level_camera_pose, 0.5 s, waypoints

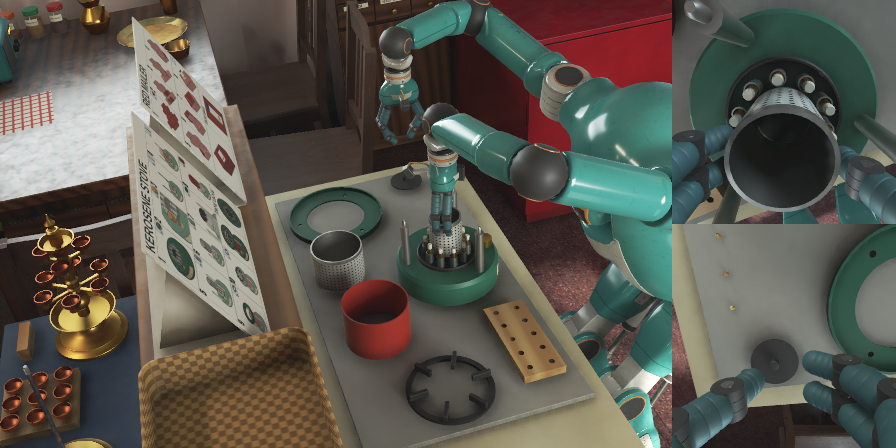R 43 1045 1730, -1 100 0, -98 0 -19, 25, tips 0 -22 146, 12 20 147, -12 20 147. L 116 1078 1431, 1 100 0, 25 0 97, 62, tips 0 40 145, 12 -40 147, -12 -39 147. Base. Camera 1245, -6 60 80, 99 11 0
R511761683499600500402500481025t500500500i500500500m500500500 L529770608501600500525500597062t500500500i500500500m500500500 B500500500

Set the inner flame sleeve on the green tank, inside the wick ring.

R511761683499600501402499481025 L529773608501600500525500597047t500487498i500513499m500511499
